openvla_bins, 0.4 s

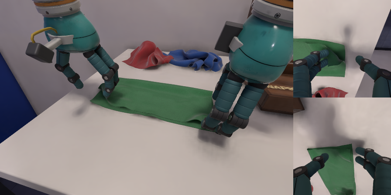R 124 18 249, -7 68 73, -40 65 -64, 59, tips 0 -39 146, 12 37 147, -12 37 147. L -120 -28 318, 5 70 71, -97 -15 21, 59, tips 0 39 146, 12 -37 147, -12 -37 147. Base. Head 14 34. Camera 195, 0 -82 -57

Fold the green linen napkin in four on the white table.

131 106 108 121 126 125 141 128 128 128 128 128 128 128 128 128 124 106 109 125 132 133 142 128 128 128 128 128 128 128 128 128 128 128 128 128 128
